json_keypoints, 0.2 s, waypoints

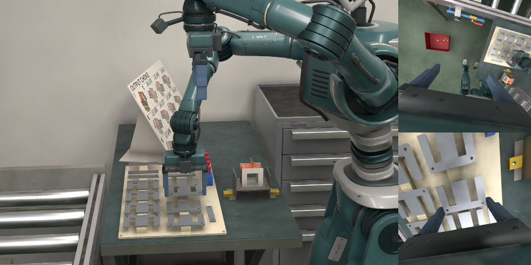R 451 -149 39, 0 -7 -100, -100 0 0, 96. L 431 234 442, 0 0 -100, 0 -100 0, 110. Base. Camera 515 1585 788, -6 -95 -31, -100 6 -1
{"right": {"points": [451.0, -140.7, 159.2, 508.5, -148.5, 39.3, 392.9, -148.7, 39.6]}, "left": {"points": [430.7, 234.3, 562.0, 430.7, 169.3, 442.0, 430.5, 299.3, 442.0]}, "base": [0.0, 0.0, 0.000]}

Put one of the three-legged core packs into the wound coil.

{"right": {"points": [419.5, -123.0, 173.7, 471.9, -130.9, 53.7, 366.2, -131.2, 54.2]}, "left": {"points": [430.7, 234.4, 561.9, 430.7, 169.3, 442.0, 430.6, 299.3, 441.9]}, "base": [-0.2, -0.1, 0.000]}
